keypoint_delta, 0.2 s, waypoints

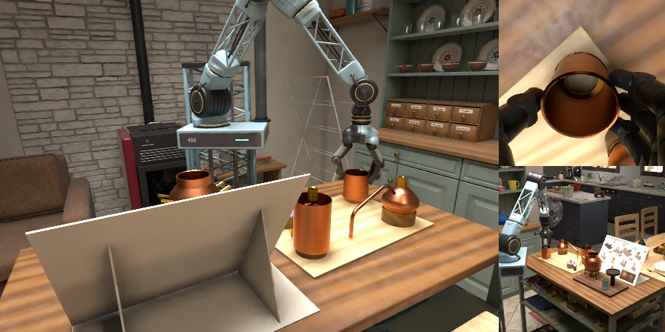R 358 335 994, 0 100 0, 98 0 -21, 81, tips 0 -54 176, 30 40 178, 0 50 178, -30 39 178. Camera 436, -1 28 96, 100 3 0

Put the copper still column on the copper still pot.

R500500500516500496482500504t500518498i500497499m500491499r500497499
